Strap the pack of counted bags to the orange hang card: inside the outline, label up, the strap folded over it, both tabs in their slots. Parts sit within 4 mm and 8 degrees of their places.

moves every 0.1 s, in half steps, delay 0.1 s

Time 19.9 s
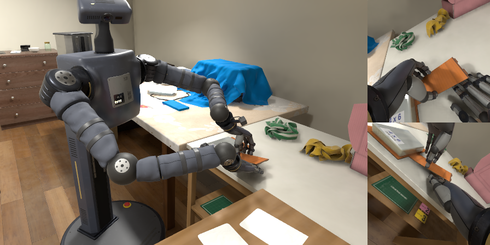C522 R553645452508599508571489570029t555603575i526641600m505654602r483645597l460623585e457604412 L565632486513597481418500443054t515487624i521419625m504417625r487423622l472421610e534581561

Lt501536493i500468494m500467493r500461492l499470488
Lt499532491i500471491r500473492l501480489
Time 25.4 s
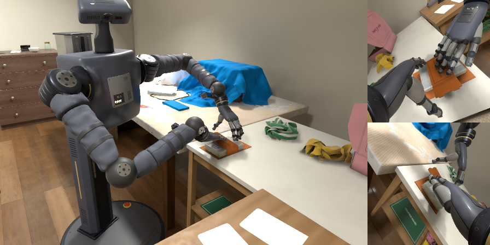C522 R528638495516598508548485586031t555603575i527644596m504654602r483645597l460623585e454612418 L549628524492599491442503582096t515526615i521381616m504381617r487380614l472383593e504559616

L493514456503500484500
L499520478501500492500
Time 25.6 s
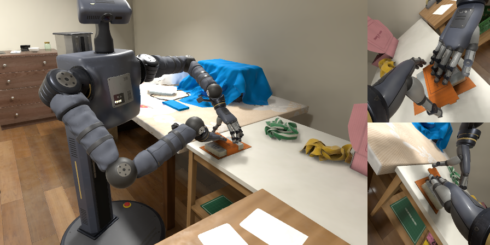C522 R528638495516598508548485586030t555603575i527644597m504653602r483645597l460623585e454612418 L548629517500600493443506582096t515526615i521381616m504381617r487380614l472383593e507562613

R500500500498500499500 L503524488
L505524489t501499500
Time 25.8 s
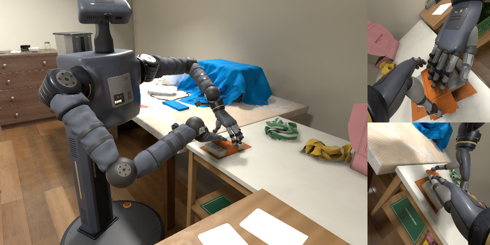C522 R528638495516598508548485586030t555603575i527644597m504653602r483645597l460623585e454612418 L548631514504600494443507582096t515526615i521381616m504381617r487380614l472383593e509564611

L506524490e514504486
L508522492500500500500
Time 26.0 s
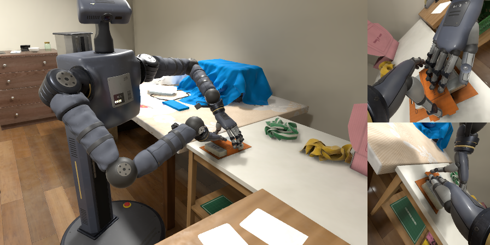C522 R528638495517598507548485586030t555603575i527644597m504653602r483645597l460623585e454612418 L548633513504600494443507582096t514526615i521381616m504381617r487380614l472383593e511565610

L507514494
L501508498t501500501
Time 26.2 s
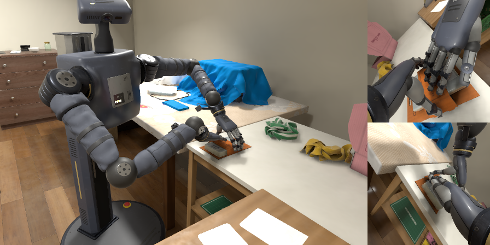C522 R528638495517598507548485586030t555603575i527644597m504653602r483645597l460623585e454612418 L549635512504600495443507582096t515526615i521381616m504381617r487380614l472383593e512565608

L500502500
hold
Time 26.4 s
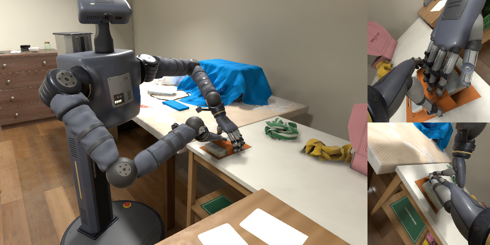C522 R528638495517598508548485586030t555603575i527644597m504653602r483645597l460623585e454612418 L549636512504600495443506582096t515526615i521381616m504381617r487380614l472383593e513565608

hold
R500508500 L499502502t500499500i500503502m500503502r500504503l500504503
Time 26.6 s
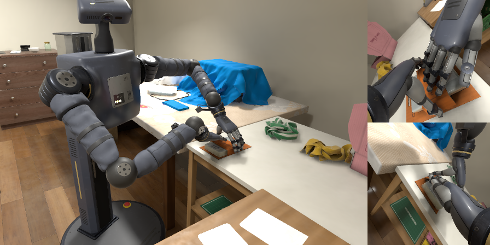C522 R528638495517598508548485586030t555603575i527644597m504653602r483645597l460623585e454612418 L549636512504600495443506582096t516526615i521381616m504381617r487380614l472383593e513565608

R500518500 L498502504498498499500i500511507m500511507r500512507l500511509
R500518500 L498500504i500511507m500511507r500513507l500511509
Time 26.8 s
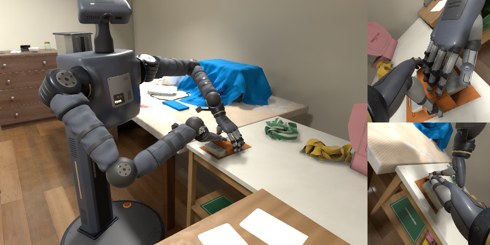C522 R528638495517598508548485586030t555603575i527644597m504653602r483645597l460623585e454612418 L549636512504600495443507582096t516526615i521382616m504381617r487381614l472384593e512565608

R500512500 L499498502i500508505m500511506r500506503
Ri500501499 L499500502t500492504i500503501m500497498r501500500l500501500
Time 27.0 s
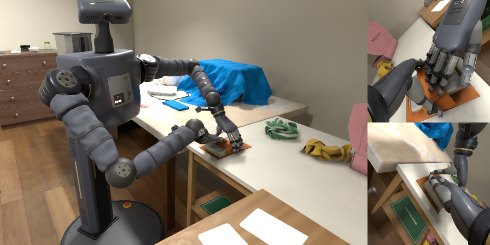C522 R528640496517598508548485586031t555603575i527644596m504654601r483645597l460623585e453613418 L549636512504600494443507582096t516526615i521386620m504389623r487389619l472392600e512565609

R501506498499500502500 L499500502t500485506i499506501m500498497r501500500
Rm500498503 L499500502502500501500t500478507i499510502m500500497r500502500l500498499
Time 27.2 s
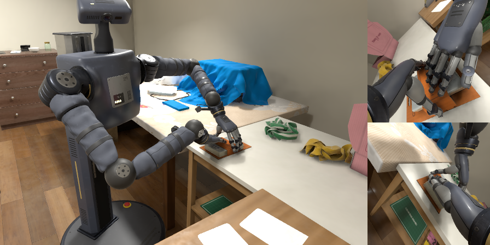C522 R528640495517598508548484586032t555603575i527645595m505655600r483645597l460623585e453613418 L549635512504600494443508582096t516525616i521387621m504390624r487389620l472395602e512565609

Ri500499501m500497503 L501498498t500482506m500504500r500504501
Rm500496504 L502498496500500500500i500511503m500506501
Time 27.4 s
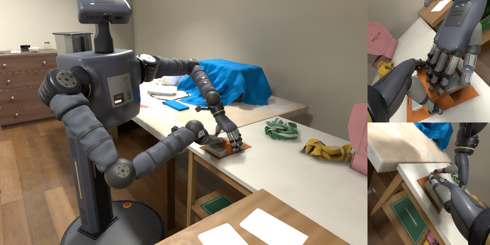C522 R528641496517598509548484586032t555603575i527646595m505656599r483645597l460623585e452613418 L548635513504600495442506582096t516521618i521386620m504387621r488387619l472393600e512565609

Rm499497504 L503498497500500500500t499487503i500510503
Rm499496505 L503498497500500500500t499485504i500511505m500508503l500503502
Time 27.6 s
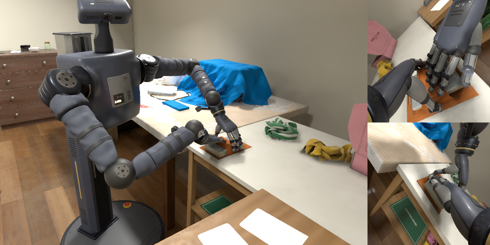C522 R528640496517598509548483586033t555603575i527646594m505656599r483645597l460623585e452613418 L548635512503600496442505582096t516518620i521389620m504389621r487389619l472393600e512565608

Ri499497502m499495506 Lr500503501
Ri499497503m500494506
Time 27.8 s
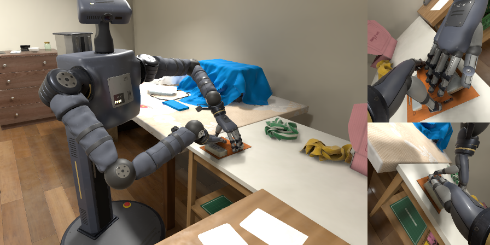C522 R528640496517598509548483586033t555603575i527646594m504656599r483645597l460623585e452613418 L549635512503600496442505582096t516516620i521389621m504390622r488390619l472394601e513565608

Ri499496504m500495506 Lt499487503i500513504
Rm500495506
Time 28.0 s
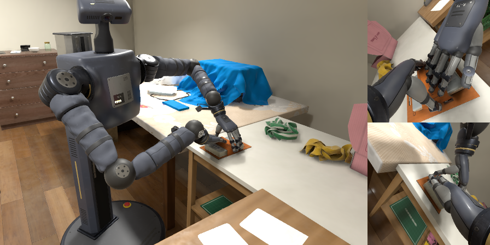C522 R528640496518598510548483586031t555603575i526645595m504655600r483645597l460623585e452613418 L549635512503600495443506582096t516516621i521388621m504390623r487390619l472396602e512565608

R500506496i500496503m500495506
R500504496i500496504m500494506 L501500498502500501500
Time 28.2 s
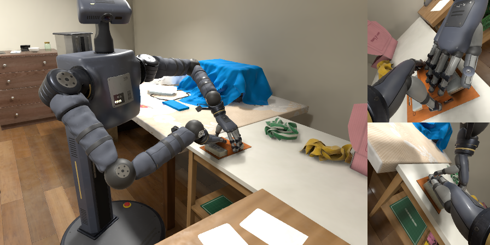C522 R528640496518598510548483586031t555603575i526644596m504655601r483645597l460623585e452613418 L549635512503600495443506582096t516516621i521388621m504390623r487390619l472396602e512565608

Lt498489502m500508501
Rm501494506
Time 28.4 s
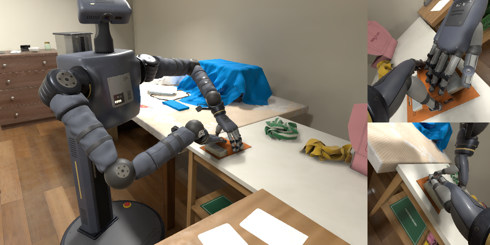C522 R528640496517598510548483586030t555603575i526643596m504654601r483645597l460623585e452613418 L549635512503600495443506582096t516516621i521388621m504390623r487389619l472396602e513565608

R502504496
L501498498
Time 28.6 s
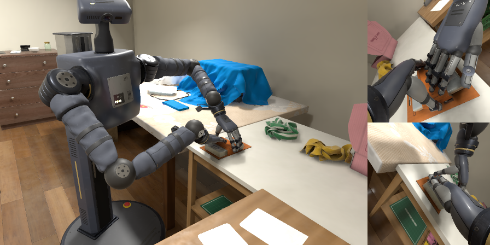C522 R529640496517598510548483586030t555603575i526642597m504653602r483645597l460623585e452613418 L549635512503600495443506582096t516516621i521388621m504390623r487390619l472396602e513565608

R500504496i500498503m500494506
Ri500498503 Lt497490502i500514504m500508502r500504501
Ri500497504m500494507
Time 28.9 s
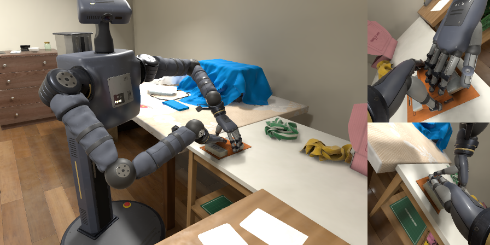C522 R529640495517598509548483586029t555603575i526642598m504653602r483645597l460623585e453613418 L549635512503600495443506582096t516516621i521388621m504390623r487390619l472396602e513565608

Ri500498503m500496506
Ri500499502m500495506 Lt496491501
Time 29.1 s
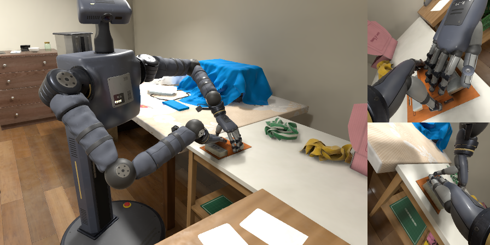C522 R529639495517598509548483586029t555603575i526642598m504653603r483645597l460623585e453613418 L549635512503600496443506582096t516516621i521389621m504390623r487390619l472396602e513565608

Ri501500501m500496504 Lt497493501i500510503m500506501r500503501
Rm500493507 L500500500t499498500i500503501m500502500r500501500
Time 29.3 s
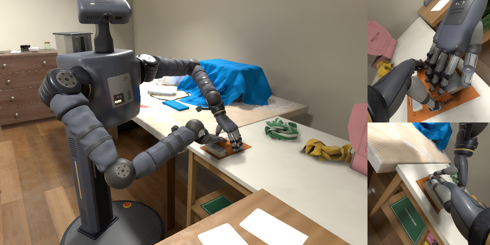C522 R529639495517598510548483586029t555603575i527642598m504653603r483645597l460623585e453613418 L549635512503600496443506582096t516516621i521389621m504390623r487390619l472396602e513565608

Rm500495505 L499500502t500501500i500499500m500499500r500499500l500499500
R501510498i500499501m500496504 Lt500502499i500498499m500498499r500498499l500498499
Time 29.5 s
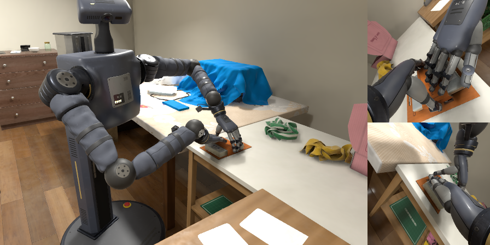C522 R529639495517598510548483586030t555603575i527643598m504653603r483645597l460623585e453613418 L549635512503600495443506582096t516517620i521388621m504390623r487389619l472396602e513565608

R501512498i500499500 L499500502
R502516496 L499500502
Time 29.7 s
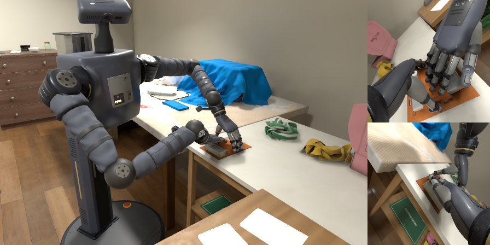C522 R529640495517598509548483586030t555603575i527643598m505653602r483645597l460623585e453613418 L549635512503600496443505582096t516518620i521386620m504388622r487388619l472395602e513565608

R500520494i500500499
R500520494i500499501
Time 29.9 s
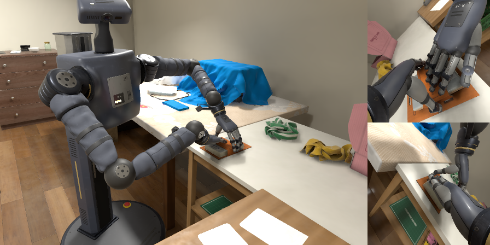C522 R529641495518598510547483586031t555603575i527644596m505654601r483645597l460623585e452613418 L549635512503600496443505582096t516518619i521386619m504388622r487388618l472394601e513565608

R502518494i499498502
Ri499498502
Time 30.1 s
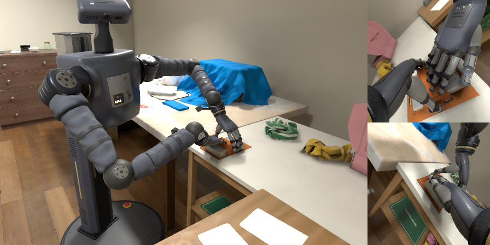C522 R529641495518598511547482586032t555603575i527645594m505655599r483645597l460623585e452614418 L549635512503600496443505582096t516518619i521386619m504388622r487387618l472394601e513565608

Ri499498503m499493508 Li500501500
Rm499492509
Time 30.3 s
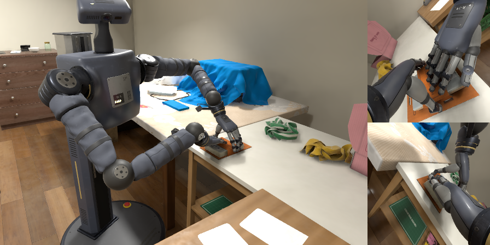C522 R529641495519598511547481586032t555603575i527645594m505656599r483645597l460623585e452614418 L549635512503600496443505582096t516518619i521386619m504388622r487387618l472394601e513565608

R502514496
R502512496i499496505m498491510 Lt500503498i500497497m500496496r500496497l500496497
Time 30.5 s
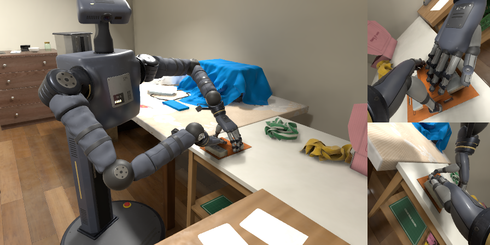C522 R529642495519598511547481586032t555603575i527646594m505656599r483645597l460623585e451614418 L549635512503600496443505582096t516518619i521386619m504388622r487387618l472394601e513565608

R502498501i498495506m498490510 Lt503507496i500494495m500492494r500492494l500490492
R506480502m498490511 L500498500t501507496i500493495
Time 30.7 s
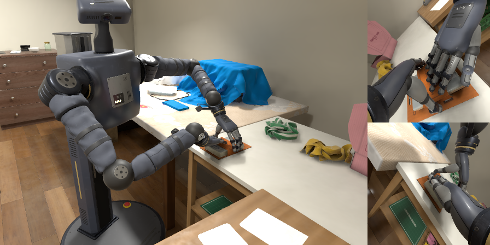C522 R529641495518598511547481586032t555603575i527645595m505655600r483645597l460623585e451614418 L549635512503600496443505582096t516520618i521385618m504386620r487385617l472393600e513565608

R505462498i499496504 L500484500t498504498i500497499m500496499r500496498
R498450484i500500499m499494506 L499466502t497501499m500499500
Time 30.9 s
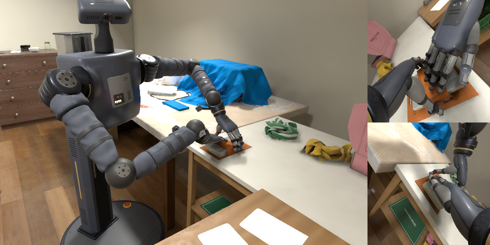C522 R530638495517598509547483586027t555603575i526641600m504649607r483645597l460623585e453613418 L549635512503600496443505582096t518525616i521380614m504380616r487380613l472387596e513565608

R487448458i501502497m500503497 L497450503l500497497
R481452431i501503497m501507493 L494438508
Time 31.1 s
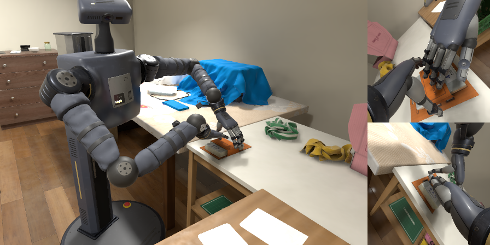C522 R529633493517598508548485586025t555603575i526641599m503645610r483645597l460623585e455611417 L549630513503600496443505582096t515525615i521380615m504380617r487380613l472386595e512564609

R478458417m501507493 L485430520
R479462415m501504496 L478424532
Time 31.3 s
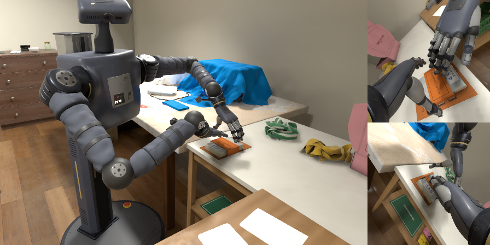C522 R527628484517598508548485586029t555603575i527643597m504651605r483645597l460623585e453609411 L548623514503600496443505582096t515525615i521381616m504380617r487380613l473386595e510562611

R479466420 L475426535
R481468427 L475434533
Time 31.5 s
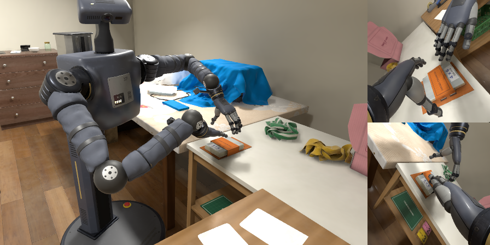C522 R524624475517598508548485586030t555603575i527643597m504653602r483645597l460623585e449607405 L545614518503600496443505582096t515525615i521381616m504380617r487380614l473386595e506559614

R485474444 L483452525
R492484462m500500499 L489468515
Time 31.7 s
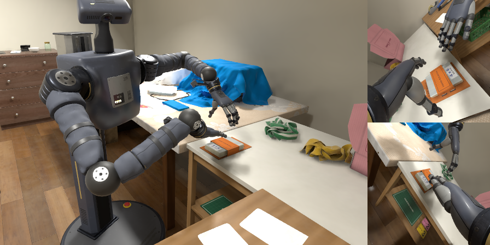C522 R522620467517598508548485586030t555603575i527643597m504654602r483645597l460623585e446605399 L542607521503600496443505582096t515525615i521381616m504380617r487380614l473386595e501556618

R497494481 L494484508
hold
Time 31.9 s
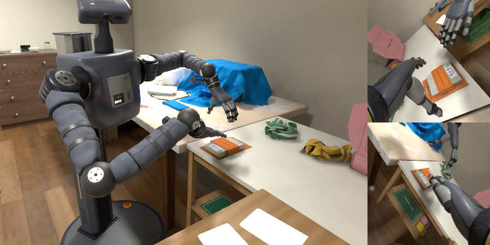C522 R522619464517598508548485586030t555603575i527643597m504653602r483645597l460623585e444603397 L541605522503600496443505582096t515525615i521381616m504380617r487380614l473386595e499555619

R500500500
hold
Rm500500501
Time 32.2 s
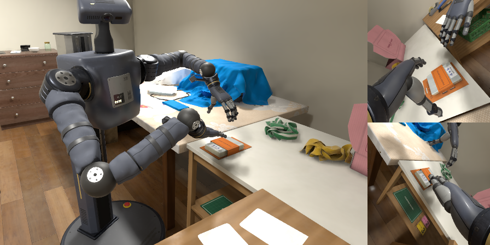C522 R522619463516598508548485586030t555603575i527643597m504654601r483645597l460623585e444603396 L541604523503600496443505582096t515525615i521381616m504380617r487380614l473386595e498555620

hold
hold
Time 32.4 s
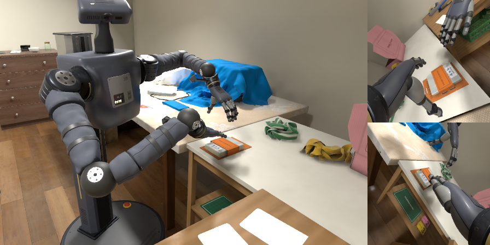C522 R522619463516598508548485586030t555603575i527643597m504654601r483645597l460623585e444603396 L541604523503600496443505582096t515525615i521381616m504380617r487380614l473386595e498555620

hold
Rm500500499
hold
